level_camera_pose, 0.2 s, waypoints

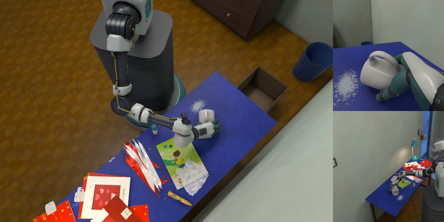R 161 1172 423, 20 80 56, 97 -24 -1, 94, tips 15 -8 124, 21 102 126, 4 101 126, -13 100 122, -27 96 107. Camera 1205, -4 92 39, 100 5 0
R540793356520580556597476499094t500500500i500500500m500500500r500500500l500500500

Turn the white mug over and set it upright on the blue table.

R540793356520581556597476499091t499500501i500499500m500501500r500501500l499504498
